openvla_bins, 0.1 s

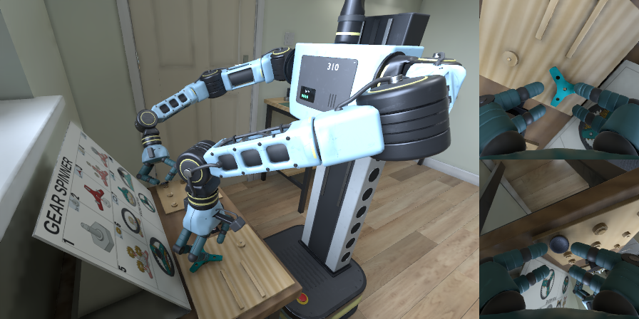R -250 85 752, 28 96 -5, 96 -28 9, 27, tips 19 -21 109, 19 22 109, -19 21 109, -19 -21 109. L -74 201 511, -2 89 46, -51 38 -77, 36, tips 19 26 110, 19 -26 111, -19 -27 111, -19 27 111. Base. Camera 449, 3 -89 -46

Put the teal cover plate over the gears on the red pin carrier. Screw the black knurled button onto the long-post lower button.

128 128 128 128 128 128 62 128 128 128 128 128 128 128 128 128 128 128 128 128 129 128 128 128 128 74 128 126 128 128 128 128 128 128 128 128 128 128 128 128 128
